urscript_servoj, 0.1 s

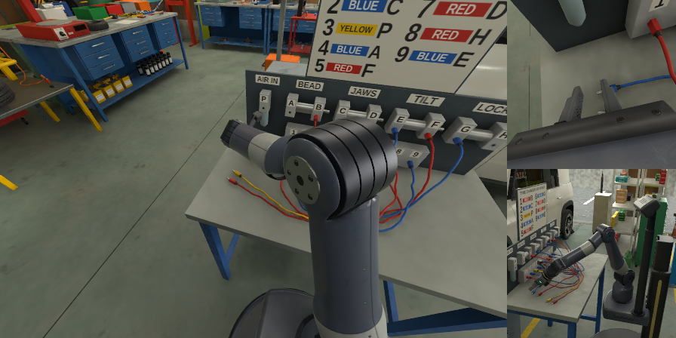R joints -45 36 76 -46 44 72, 562 344 61, 70 -1 -71, 0 -100 1, 32. Torso joints 325. Base. Camera 17 178 531, 66 20 -73, 29 -96 0
servoj([-0.7857, 0.6220, 1.3296, -0.8085, 0.7701, 1.2636])
rq_move(181)
set_torso([0.325])
set_base([0.000, 0.000, 0.0000])

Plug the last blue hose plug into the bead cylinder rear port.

servoj([-0.7362, 0.5838, 1.3849, -0.7047, 0.6281, 1.0357])
set_base([0.000, 0.000, -0.0001])
